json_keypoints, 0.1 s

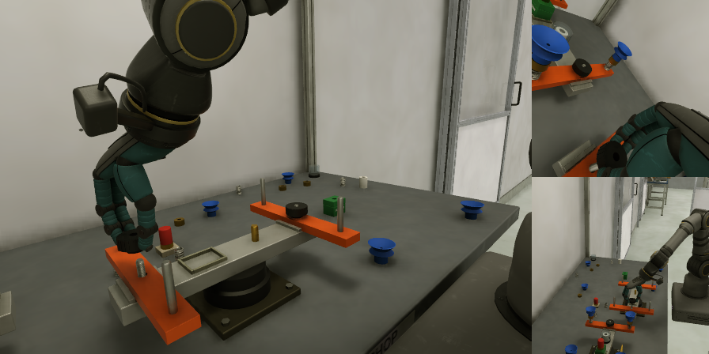R 369 308 124, 0 0 -100, 96 27 0, 24, tips 13 20 104, 18 57 105, 3 57 106. Base. Camera 58 380 247, 76 -61 -23, -63 -77 -6
{"arm": {"points": [369.6, 307.5, 243.6, 348.0, 301.8, 123.7, 390.4, 313.8, 123.5], "thumb": [12.6, 20.4, 104.2], "index": [18.0, 57.4, 105.3], "middle": [3.0, 56.7, 105.6]}, "base": [0.0, 0.0, 0.000]}

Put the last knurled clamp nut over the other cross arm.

{"arm": {"points": [368.1, 307.4, 241.1, 353.7, 303.8, 121.2, 381.6, 311.7, 121.1], "thumb": [13.9, 35.9, 100.2], "index": [17.4, 48.6, 103.1], "middle": [3.4, 50.1, 103.5]}}
